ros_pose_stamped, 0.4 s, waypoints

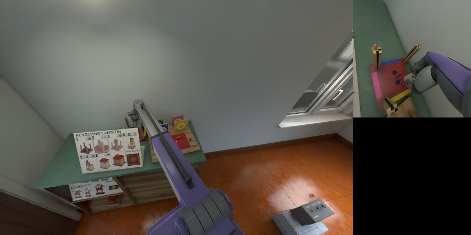R 863 4 158, -17 3 -99, 95 26 -15, 14, tips 15 33 122, 21 62 123, 4 62 122, -12 57 120, -27 59 108. Base. Camera 28 124 860, 64 -42 -65, -55 -84 0
pose: {position: {x: 0.8625, y: 0.0044, z: 0.1575}, orientation: {x: -0.606, y: -0.791, z: 0.038, w: 0.077}}
gripper: {position: 0.0138}
thumb: {thumb_x: 0.0152, thumb_y: 0.0334, thumb_z: 0.1220}
index: {index_x: 0.0214, index_y: 0.0622, index_z: 0.1227}
middle: {middle_x: 0.0036, middle_y: 0.0623, middle_z: 0.1225}
ring: {ring_x: -0.0122, ring_y: 0.0567, ring_z: 0.1197}
little: {little_x: -0.0271, little_y: 0.0587, little_z: 0.1077}
base: {forward: 0.0000, left: 0.0000, turn_left: 0.000}

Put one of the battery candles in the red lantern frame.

pose: {position: {x: 0.8630, y: 0.0046, z: 0.0769}, orientation: {x: -0.606, y: -0.791, z: 0.038, w: 0.076}}
gripper: {position: 0.0003}
thumb: {thumb_x: 0.0163, thumb_y: 0.0416, thumb_z: 0.1197}
index: {index_x: 0.0208, index_y: 0.0574, index_z: 0.1218}
middle: {middle_x: 0.0039, middle_y: 0.0600, middle_z: 0.1216}
ring: {ring_x: -0.0122, ring_y: 0.0572, ring_z: 0.1198}
little: {little_x: -0.0272, little_y: 0.0587, little_z: 0.1078}
